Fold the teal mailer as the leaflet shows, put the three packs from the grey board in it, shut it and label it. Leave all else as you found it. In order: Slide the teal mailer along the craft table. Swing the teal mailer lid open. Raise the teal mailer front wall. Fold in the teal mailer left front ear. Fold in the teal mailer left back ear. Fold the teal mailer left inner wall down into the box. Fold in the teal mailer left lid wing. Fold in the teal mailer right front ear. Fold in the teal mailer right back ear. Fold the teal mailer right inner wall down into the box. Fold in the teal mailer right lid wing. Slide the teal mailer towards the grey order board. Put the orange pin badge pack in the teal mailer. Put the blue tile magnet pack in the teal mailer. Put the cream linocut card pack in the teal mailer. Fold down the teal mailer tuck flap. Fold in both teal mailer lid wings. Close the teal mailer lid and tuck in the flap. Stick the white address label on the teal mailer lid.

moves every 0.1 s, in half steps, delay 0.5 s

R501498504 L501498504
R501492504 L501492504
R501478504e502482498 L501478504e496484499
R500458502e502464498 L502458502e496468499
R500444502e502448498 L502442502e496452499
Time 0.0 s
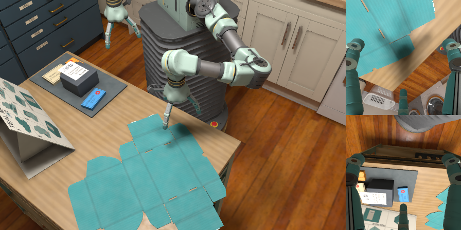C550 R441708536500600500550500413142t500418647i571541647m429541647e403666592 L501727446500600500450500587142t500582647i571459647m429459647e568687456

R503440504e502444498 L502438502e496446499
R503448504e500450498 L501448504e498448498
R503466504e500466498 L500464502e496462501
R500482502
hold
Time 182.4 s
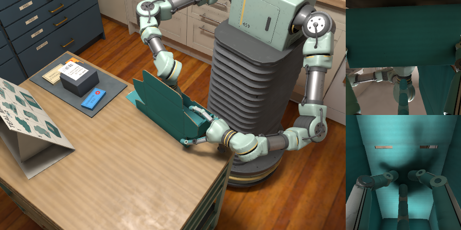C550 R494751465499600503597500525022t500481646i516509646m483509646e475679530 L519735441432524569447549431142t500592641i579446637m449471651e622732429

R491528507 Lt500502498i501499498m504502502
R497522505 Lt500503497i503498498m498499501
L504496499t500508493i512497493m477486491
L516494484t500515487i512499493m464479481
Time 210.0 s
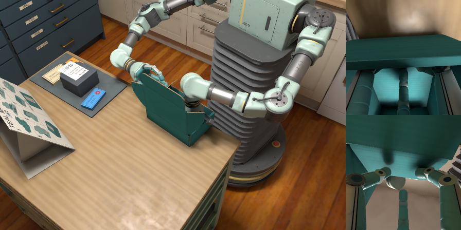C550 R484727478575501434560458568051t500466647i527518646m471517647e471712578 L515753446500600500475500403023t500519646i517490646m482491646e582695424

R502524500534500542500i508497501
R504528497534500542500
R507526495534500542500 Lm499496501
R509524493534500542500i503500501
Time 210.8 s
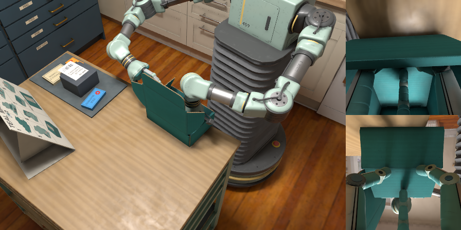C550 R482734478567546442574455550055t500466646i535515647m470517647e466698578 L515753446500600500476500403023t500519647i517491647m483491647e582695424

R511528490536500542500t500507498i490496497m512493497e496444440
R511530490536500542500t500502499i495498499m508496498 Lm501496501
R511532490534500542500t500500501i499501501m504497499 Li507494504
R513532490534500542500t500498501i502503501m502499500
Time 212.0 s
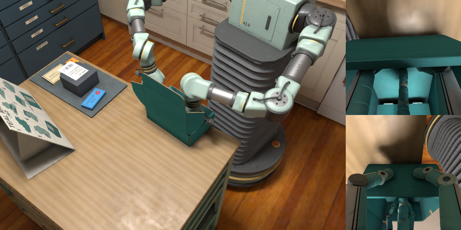C550 R484748476518597484594488533045t500471646i527515646m472516646e465674553 L515753446500600500476500403023t500519647i517490647m483490647e582695424

hold
Rm500499500
hold
Rt500504499i495497499m506496499
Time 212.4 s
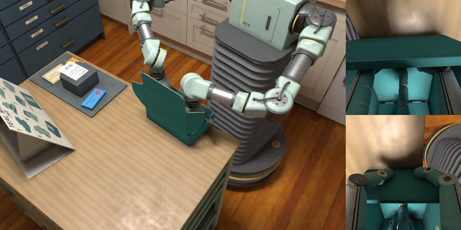C550 R484750476504600495595498532047t500469647i528516646m472516646e468671544 L515753446500600500476500403023t500519647i517490647m483490647e582695424

R502498500t500511496i486492495m515491495 Lm501497500
R502496502t500512495i485491494m516491494 Li506494503
R502494502t500513496i485493495m516490494
R502490502t500512496i488496496m513492495
Rt500512496m514491494 Lm500499501
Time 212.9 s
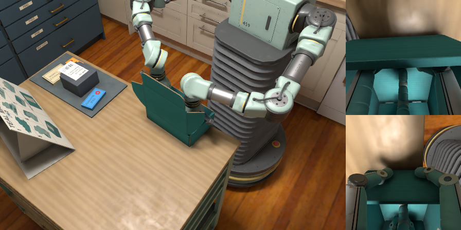C550 R484750476503600496595498532048t500469647i528516646m472517646e468671543 L515753446500600500476500403023t500519647i517490647m484490647e582695424

R502488502t500513495i488497496m517489492
R502488502t500513495i488497496m519488491
R500486500t500514495i487497496m520487490 Li506495504m500500501
R500486500t500514494i486497494m522486488
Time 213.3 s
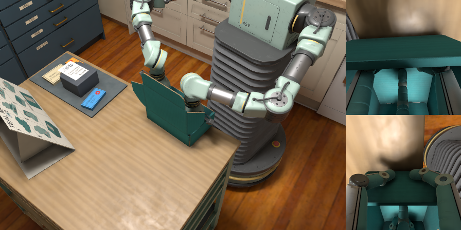C550 R484750476503600497595498532031t500475645i520509643m478513645e468671544 L515753446500600500476500403023t500519646i517490646m484489646e582695424

R500486500t500515494i485497494m524485487
R500488502t500516493i485497493m525484485 Lm499500502
R498488502t500516493i484497493m526483484 Li505495504
R498488502t500516492i484497492m527482482 L508520501m498500502
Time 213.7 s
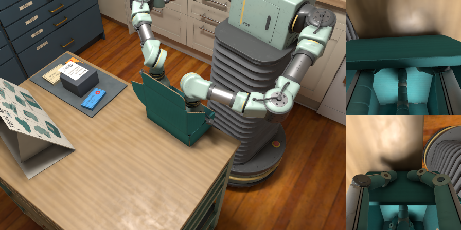C550 R484750476503600497595498532026t500479644i517507643m479512646e468670544 L515753446500600500475500403023t500519646i517490646m484489646e582695424

R500488502t500516492i483497492m526482482 L508520501t500499500i505494503m498500501
R500488502t500513494i484497493m520487486
Rt500514494i484497492m522486485 L506520499i505493503m497500501
R500502500t499514493i483496491m524485482 Lm497500502
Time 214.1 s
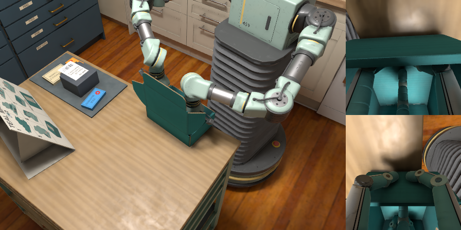C550 R484749477503600497595498532019t500483644i513505642m481511645e468669545 L515753446500600501475500403023t500519647i517491647m485490646e582695424

R502512500502500502500t499515492i482496490m527483479
R504520497509500509500t499516491i481496489m529482477 L506518501t500501500i504494503
R506520497514500516500t499516490i480496488m530482476 L506518501m497501502
R507512495t499517489m530481474
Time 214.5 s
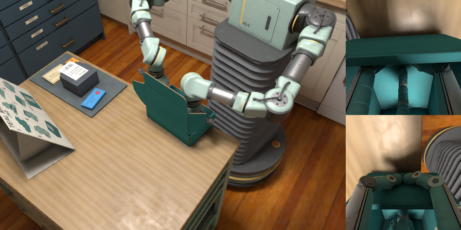C550 R483748477503600497595498532006t500490642i508503641m487506643e468669545 L515753446500600501475501403022t500519647i517491647m485490646e582695424

Rt499517489i479496487m531481473 L506518501m496501501
Rt499518488i479496486m532480472
R504510499502498502500 L506520501i505493503
Rt499519487i477496485m532480472
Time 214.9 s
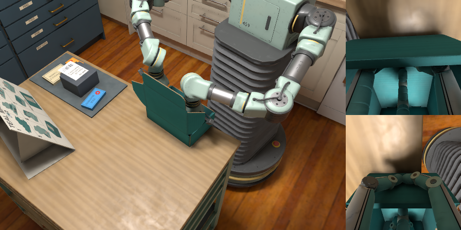C550 R483750477502600499595499532004t500491643i507502641m487506644e469669542 L515753446500600501475501403022t500519646i517491647m485490647e582695424

Rt499518489i480493487m529481476 Li505492503
Rt500508495i490498494m515491491 Lm496501502
R504512499t500499500i501500500m501500500 Lt500500501
R504514499t500498500i502501500m499501500
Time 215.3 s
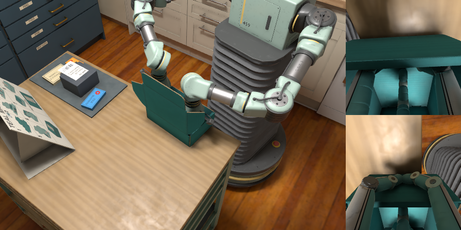C550 R483750477496600503595503532004t500491642i507501641m487506643e470668540 L515753446500600500475500403022t500519646i517491646m484490646e582695424

Ri501501500
R504512499500498498500 Lm495501502
R504508499 L506520501
Rt500501500m501499500
R504506499i499501500 Lt500501501
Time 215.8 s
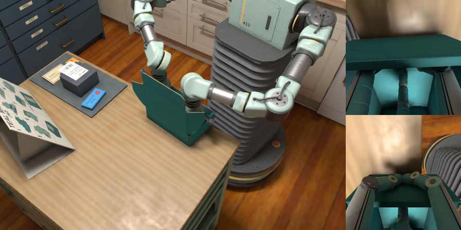C550 R483750477496600503595503532007t500489643i508501641m486507644e470668540 L515753446500600500475500403022t500519646i517491646m484490647e582695424

R504506499
R504508499500500498500 Lt500502501m495502502
Rm502499499
Ri499502500 Lm494502502
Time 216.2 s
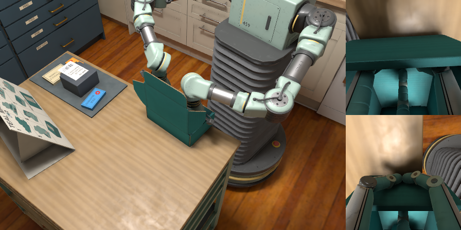C550 R483751477496600503595503532008t500489643i509502641m485508644e469669540 L515753446499600500475500403022t500518647i517490646m484490647e582695424

Li505492504
Rt500502499
Rm502498499 Lm494503502
Ri498502500
R502502500500500498500t500495501i505506502m497502500
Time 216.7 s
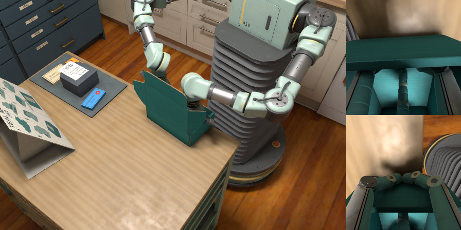C550 R483752477497600502595502532008t500489643i509502641m485507644e469670540 L515753446499600500475500403022t500518647i517490646m484490647e582695424

R502494502493500493500t500490502i510510504m494504501 Lt500503500m494502501
R500482502488500487500t500486503i513513505m492506502
R500456502t500487504i513512505m493505503
R500430502493500491500t500494502i507505502m498502502 L504518501t500502501
R500400500t500499501i502499501
R503394495500500498500t500502500i498497500 Lt500501501m496501502
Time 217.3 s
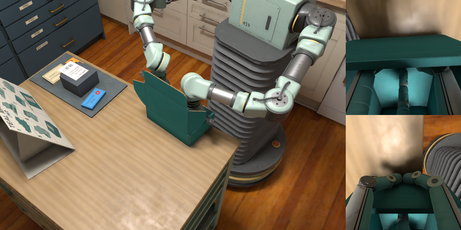C550 R483752477498600501595501532015t500485643i512506643m484509644e469670541 L515753446500600500475500403022t500519647i516491647m483491647e582695424

R512422482i498497500 Li507492504
R519464473
R515500476 Lt500501501
R508518485 Lm497500502
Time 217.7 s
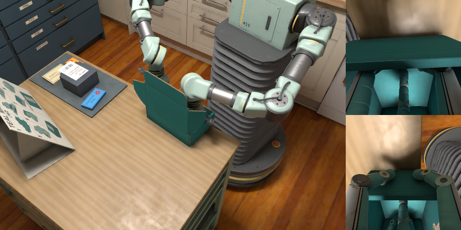C550 R483743477504600496595498532037t500474647i523515647m478513646e467666546 L515753446500600500475500403023t500520646i516491647m482491646e582695424

R503526495
R502528500 Lt500501501i507492503
R502528500
Li507491503
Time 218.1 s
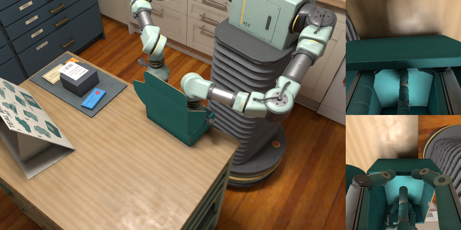C550 R485734474504600496595498532033t500476647i521512647m479512646e469661543 L515753446500600500475500403023t500520647i516491647m482491647e582695424

Ri501500501 L504520501m497499501
Rt500502500i497498500m504498499 Li507492503
Rt500505498i493496498m508495497
Rt500508497i490493496m511493495 Lm498499501
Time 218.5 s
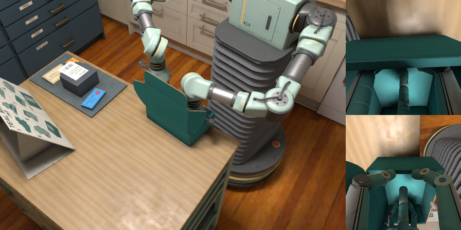C550 R485735473503600496595498532033t500476646i522513646m479512646e469662542 L515753446500600500475500403023t500519647i516490647m483491647e582695424

R502506502t500506498i491494497m507496496 Li507493503
R505476503499498494500t500500501i500499501m498501501 Li507494503
R494458515492498487500t500494503i508504504m490506504
R468450531481498476500t500493503i509505504m489506504
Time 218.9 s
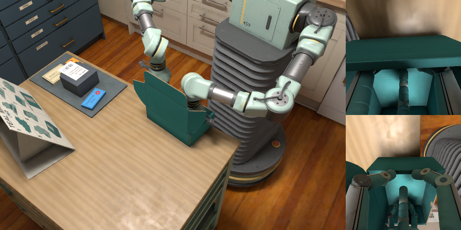C550 R485735473503600496595499532031t500476646i522513645m482511646e469662542 L515753446499600500476500403023t500519647i516489647m483491647e582695424

R448458545473498465500
R435472555468498460500 Li507496504
R431478558466498458500t500499500
R429482556464498460500 L506518503m498500502
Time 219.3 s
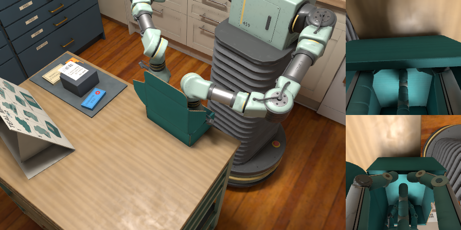C550 R485734473504600496595497532023t500479645i517510644m485509644e469661543 L515753446500600500476500403023t500518647i517489646m483490647e582695424

R428482552464498460500 Li507496504
R428484546466498460500 Lt500502500
R423486525466498458500 Li507496503
R415490497466498458500 Lm498499501
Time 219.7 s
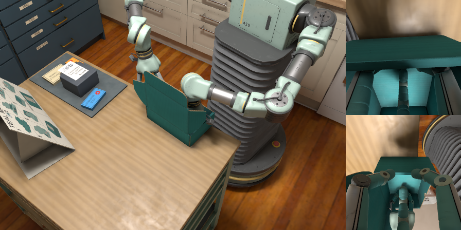C550 R477728480524595481592484535036t500474647i522513647m477513646e464666562 L515753446500600500476500403023t500519647i517489647m483490647e582695424

R420494473469500464500
R432496457476500471500
R443498451481500478500 Lm498498501
R449498450483498482500 Li506496503
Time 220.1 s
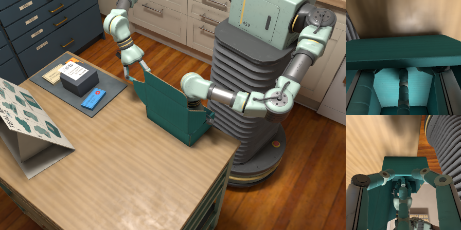C550 R466725488544583464587471540036t500474646i523513647m477513646e462673575 L515753446500600500476500403023t500520647i517490647m484492647e582695424

R462500447486500486500 Lt500500501m497497502
R484498440488500489500
R505496431491500491500
R522494422 Li505496504
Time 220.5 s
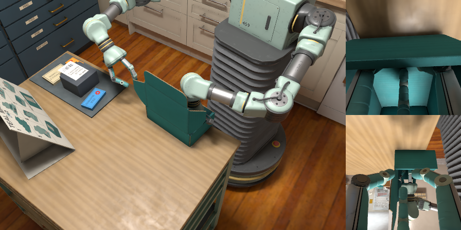C550 R454724482557567453581462545036t500474646i523513647m477513646e463678565 L515753446500600500476500403023t500520646i517490647m484492647e582695424

R540492410 Lm497497501
R551492418 Li505497503
R548494455500502500500 Li505497503
R538496501500504500500
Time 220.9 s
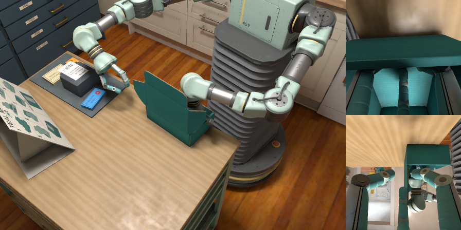C550 R449724473563559449578460549036t500474646i523513647m477513646e467681547 L515753446500600500476500403023t500519647i517490647m484491647e582695424

R529496536500506500500
R532496554500510500500
R539496561500514500500 Li505498503m499498501
R551498560500516500500
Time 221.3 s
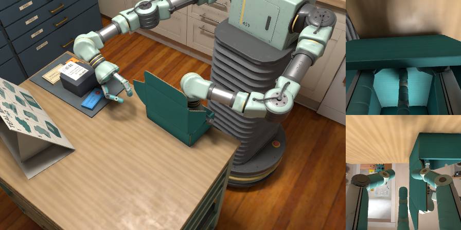C550 R455723460564558449577459549036t500474646i523513647m477513646e472681535 L515753446500600500475500403023t500519647i517489647m483490647e582695424

R560496554498518500500e481506626
R572496543498522498500i501504500
R577496532500524498500
R583496517500526498500i500501500m500504501 Lm499499501
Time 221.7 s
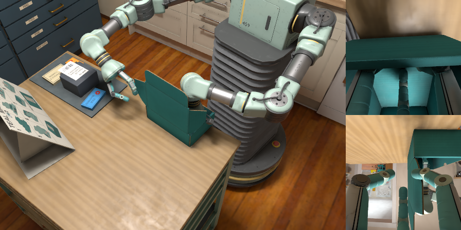C550 R459724467561558446579459546036t500474646i523512646m477513646e465683555 L515753446500600500476500403023t500519647i517490647m483490647e582695424

R585498501500526498500
R582498481500524500500m499506502 Lt500501500
R569500472500520500500m498507502 Li501496502m498501501
R526500486500506500500m498508502
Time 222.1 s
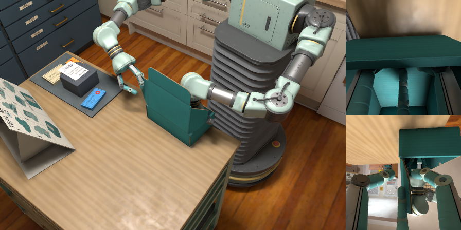C550 R468723474554558439584460536035t500474646i523514646m477509646e463683575 L515753446500600500475500403024t500519647i518491647m483489647e582695423

R485500512500492500500m499509501 Li498497502m498502501
R467500539500484502500
R474498558500484502500m502508500 Li496496502
R504498572m504507500 Li495496501m497503500
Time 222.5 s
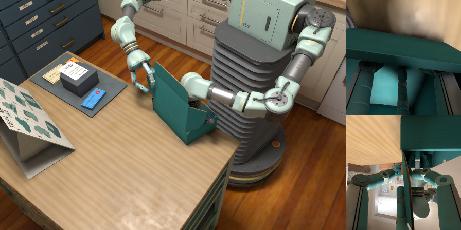C550 R480723473545557432588459524036t500474646i523514646m476508646e463683582 L516753447501600501475501403025t500519647i521491647m484489647e582695424

R530500573500492500500m507506499 Li494496501
R538500555m509507499 L503518495i493496501
Rm511506498 Li491496500m499500500
Rm513506498 Lt500504501i490497500m501499500
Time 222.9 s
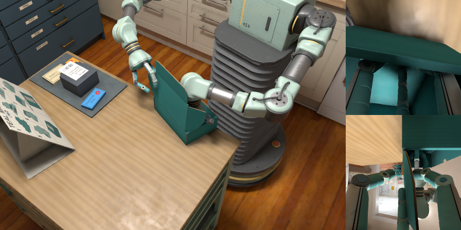C550 R477723476548557434587459527040t500474646i523514646m472513648e463683584 L516753447501600501475501403025t500519647i521491647m484489647e582695424

Rm514506497 Lt500505501i489497500m502499500
Rm515506497 Lt500506501i489497499m502499500
Rm516506496 Lt500507501i489498499
R499500520m517506496 Lt500508502i489498499m502499500
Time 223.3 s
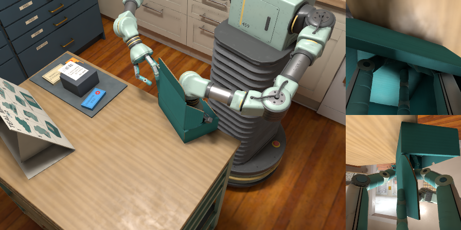C550 R481723486549557435586459529041t500474646i523514646m469513648e465683592 L515753448502600500472501404024t500516646i523490648m482492647e580694424

R492500544m519506495 Lt500509502
R481500567m520506494
R480500577500498502500 Lm498498501
R494500577507500507500m506506498 L507518491t500507502i499497501
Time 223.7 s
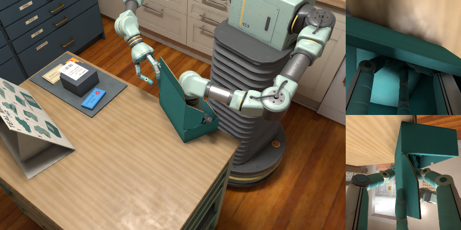C550 R481723486550557435586459529041t500474646i523514646m470512648e465683593 L515753448502600499472500404021t500516646i518490647m483491646e580694424

R520500572518502514500i500499500m501503500 Lt500507502i501497501
R547500564529504520500m495500502 Li503497501m497497502
R566500558537506523500m491497504 L507520495i505497501m496497502
R573502551540508527500m490496503 Li506497502
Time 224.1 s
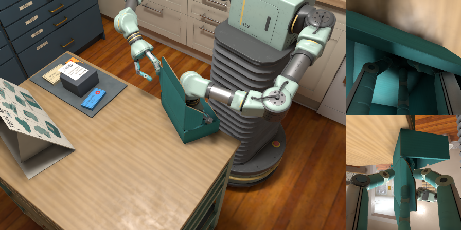C550 R479723494550557435586459530033t500474646i523514647m487516643e466682600 L515754447501600499473499404017t500518646i510491646m486492645e581695424

R577502548542508527500m492496502 Lt500507503i507497502m495496503
R578502542542508529500 Li507497502
R582502535542508527500 Li508498502
R587502518542508529500e474460415 Lt500508503i509498503m494496503
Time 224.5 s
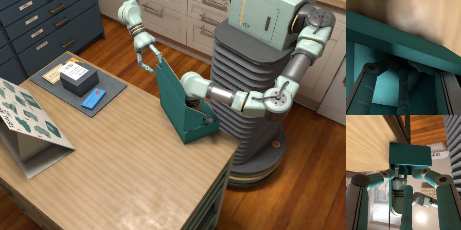C550 R484724505543569442590463524034t500474646i523513647m485518644e469678608 L515754447500600499474499403017t500519646i510490645m486492645e581695424

R593504497540508527500e470456371 Li508499503m493495503
R599506472540510529500 Li508499503m493495504
R606508451540510529500 Lt500508504i509499503m492495504
R610510437542510529500
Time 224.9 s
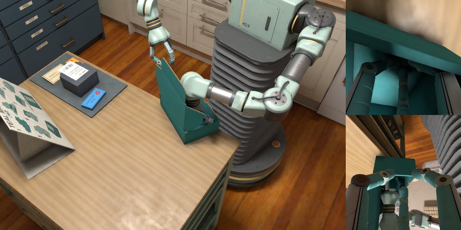C550 R496725513530586458595473512036t500474646i523513647m478514646e468673606 L515754447500600499474499403019t500518646i513489645m486491645e581695424

R614510430540508529500 Li509499503
R615512428540508527500 Lt500509503m491495504
R616514430540508527500 L508520497i508500503
R598528434534508524500e596486297 Lt500510503m490495504
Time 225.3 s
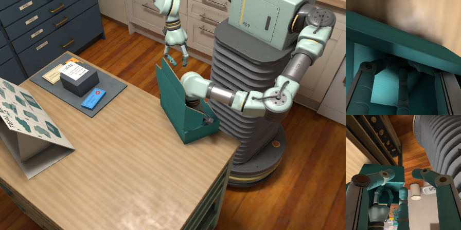C550 R512727510513597480599487502037t500474646i523513647m477514646e463666582 L515754447500600499474499403020t500518646i515490646m486491646e581695424

R569548444526506517500 L508518497
R536568455515504510500
R510580466 Lt500510503i507499503m490495504
R490568473502500502500 Lm490494504
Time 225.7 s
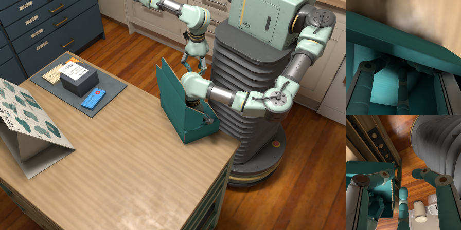C550 R529729500498600502600503496037t500474646i523513647m477514646e470660540 L515754447500600499474499403021t500518646i517490646m485491646e581695424

R479544479
R472520484500496500500 Lm489494504
R466506490498490500500
R464500499500484500500 Li507498503
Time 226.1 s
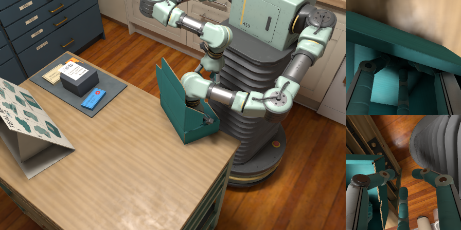C550 R535737493492599511599509494037t500474646i523513647m477514646e481663521 L515753447500600500474500403022t500519646i517491646m485491646e581695424

R462498503498478500500
R461498507500476500500t500497501 Lt500508503i506498503
R461498507500474500500 Lm492493503
R459498508500474500500t500496501 Li506498503m494493503
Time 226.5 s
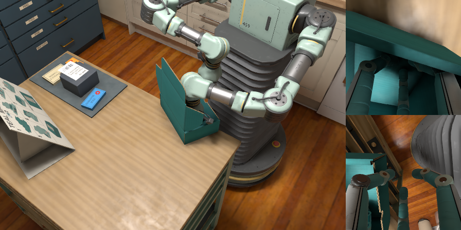C550 R531743490491599512600509496036t500475646i523513647m477514646e480666521 L515753447500600500474500403022t500519646i517491646m484491646e581695424

R458498506500474500500t500495501 Lt500505502
R458500506500474500500t500495502 Lt500504502m497493503
R458500504500474500500t500494502 Lt500503501m498493502
R466500503500480500500t500493502 Lt500502501i506498502m500493502
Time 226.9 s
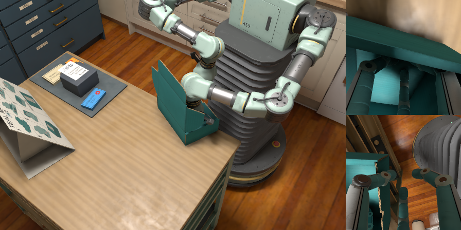C550 R525743491490599510599509508035t500476646i523513647m477514646e478664525 L515753446499600500475500403027t500522647i517491647m480491647e582695424

Lt500501501m502493502
Rt500492502 Lt500500501m503493502
Lt500499501i505499502m504493502
Rt500492502 Lt500498500m505493501
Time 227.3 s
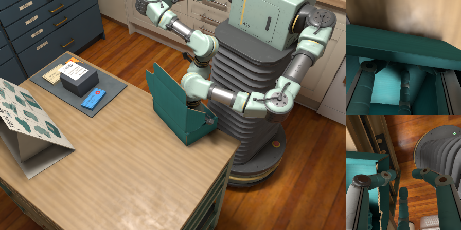C550 R519743492488599508597510522035t500477646i523513647m477514646e475662529 L515753446499600500476499403029t500523648i517490647m477492648e582695424

Lt500498499i504499501m507493500
R496496503500500498500 L510520503t500497499m508492500
R495484521497500496500t500492501 L510506503t500497499m508493500
R487470540493500491500t500493501 L507494507501502496500t500497499i504500501m506495500
